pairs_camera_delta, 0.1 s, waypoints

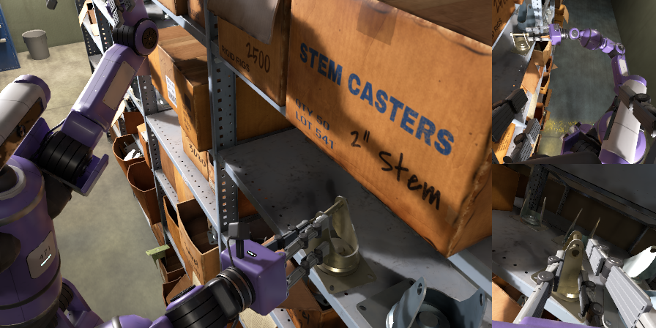R 110 121 742, 72 -36 60, 69 24 -68, 28. L -292 -286 817, 31 93 -22, -73 9 -68, 128. Camera 643, 0 -80 -60

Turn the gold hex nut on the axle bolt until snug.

R: position x=+6 y=+1 z=-6 rotation rx=-27.0 ry=+17.2 rz=-24.1 | L: position x=+0 y=+0 z=+0
